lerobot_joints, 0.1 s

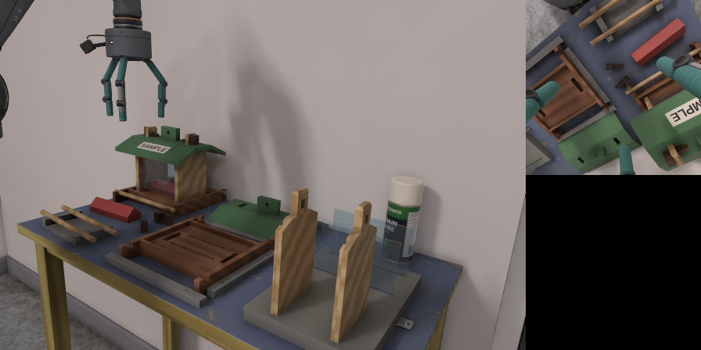R joints -13 -25 26 77 -29 93 -21, 519 274 261, 0 -2 -100, -53 85 -2, 128. Torso joints 846. Base. Camera 295 -697 385, 51 82 -26, 86 -51 5
{"j1.pos": -13.2, "j2.pos": -25.4, "j3.pos": 26.0, "j4.pos": 76.9, "j5.pos": -28.9, "j6.pos": 93.4, "j7.pos": -21.1, "grip.pos": 100, "t1.pos": 846.3, "forward.pos": 0.0, "left.pos": 0.0, "turn_left.pos": 0.0}

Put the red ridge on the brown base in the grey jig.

{"j1.pos": -8.9, "j2.pos": -35.0, "j3.pos": 34.8, "j4.pos": 75.4, "j5.pos": -24.9, "j6.pos": 83.8, "j7.pos": -20.3, "grip.pos": 100, "t1.pos": 845.8, "forward.pos": 0.1, "left.pos": -0.3, "turn_left.pos": 0.0}
